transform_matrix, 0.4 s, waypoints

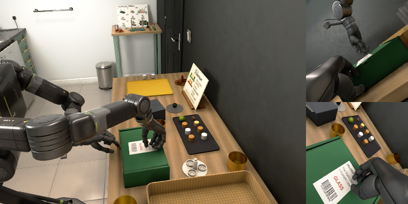R 580 -215 108, -24 -7 -97, 92 31 -25, 10, tips 15 34 124, 21 59 125, 4 60 125, -13 60 122, -27 62 110. L 439 -136 52, 71 -17 -68, -66 16 -73, 14, tips 15 -27 125, 14 -69 126, 7 -43 74, -10 -40 66, -22 -39 59. Base. Camera 428 -911 731, 21 83 -51, 97 -26 -3
right matrix: -0.313 0.919 -0.241 0.580 0.950 0.305 -0.071 -0.215 0.009 -0.251 -0.968 0.108; gripper: 0.010; thumb: 0.015 0.034 0.124; index: 0.021 0.059 0.125; middle: 0.004 0.060 0.125; ring: -0.013 0.060 0.122; little: -0.027 0.062 0.110
left matrix: -0.228 -0.663 0.713 0.439 -0.974 0.157 -0.165 -0.136 -0.002 -0.732 -0.682 0.052; gripper: 0.014; thumb: 0.015 -0.027 0.125; index: 0.014 -0.069 0.126; middle: 0.007 -0.043 0.074; ring: -0.010 -0.040 0.066; little: -0.022 -0.039 0.059
base: 0.000 0.000 0.000

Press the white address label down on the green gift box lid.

right matrix: -0.309 0.922 -0.234 0.589 0.951 0.299 -0.076 -0.220 0.000 -0.246 -0.969 0.092; middle: 0.004 0.060 0.126
left matrix: -0.226 -0.663 0.714 0.439 -0.974 0.155 -0.164 -0.136 -0.002 -0.732 -0.681 0.052; thumb: 0.015 -0.027 0.124; index: 0.014 -0.070 0.126
base: 0.000 0.000 0.001
